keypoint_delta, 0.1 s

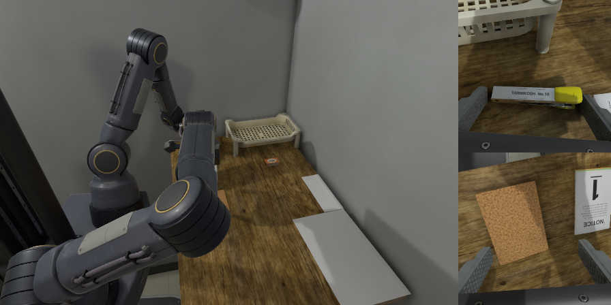R -86 540 655, -3 96 28, -8 -28 96, 101. L -77 635 941, 70 71 -8, -12 0 -99, 110. Base. Camera 1572, -1 57 82, 100 3 0

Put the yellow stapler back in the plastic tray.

R500500500 L500500500501500504500500495 B500500500
